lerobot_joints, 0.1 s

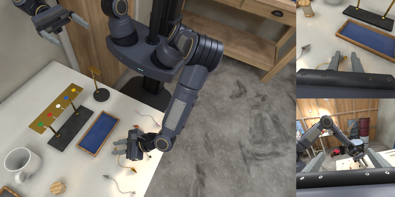R joints 10 20 7 103 67 77 61, 445 -56 1145, 3 100 -7, 100 -4 -3, 110. L joints 17 51 -11 86 66 49 46, 592 226 816, 43 -69 -58, -85 -53 0, 28. Torso joints 478. Camera 738 402 1527, -50 -24 -83, -55 83 9
{"right_j1.pos": 9.9, "right_j2.pos": 19.6, "right_j3.pos": 7.2, "right_j4.pos": 103.0, "right_j5.pos": 66.7, "right_j6.pos": 77.0, "right_j7.pos": 61.1, "right_grip.pos": 100, "left_j1.pos": 17.1, "left_j2.pos": 51.5, "left_j3.pos": -10.9, "left_j4.pos": 86.1, "left_j5.pos": 65.8, "left_j6.pos": 49.3, "left_j7.pos": 45.9, "left_grip.pos": 25, "t1.pos": 478.1}

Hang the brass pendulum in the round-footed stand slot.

{"right_j1.pos": 9.9, "right_j2.pos": 19.6, "right_j3.pos": 7.2, "right_j4.pos": 103.0, "right_j5.pos": 66.7, "right_j6.pos": 77.0, "right_j7.pos": 61.1, "right_grip.pos": 100, "left_j1.pos": 17.1, "left_j2.pos": 51.5, "left_j3.pos": -10.9, "left_j4.pos": 86.1, "left_j5.pos": 65.7, "left_j6.pos": 49.3, "left_j7.pos": 46.0, "left_grip.pos": 1, "t1.pos": 478.1}
